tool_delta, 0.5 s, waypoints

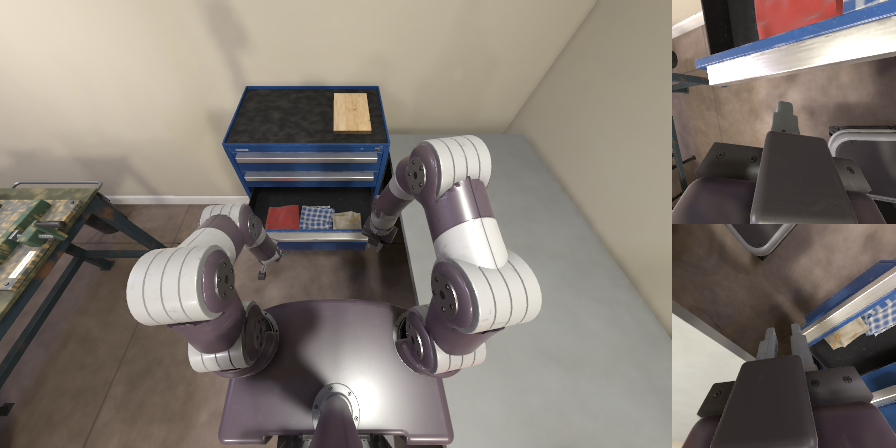R 135 695 357, 0 100 0, -86 0 50, 22. L -267 826 404, -24 86 46, 88 39 -26, 0. Base. Head 0 57. Camera 1554, 0 84 54, 100 0 0

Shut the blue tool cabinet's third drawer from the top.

R500500500 L526558511496530470501
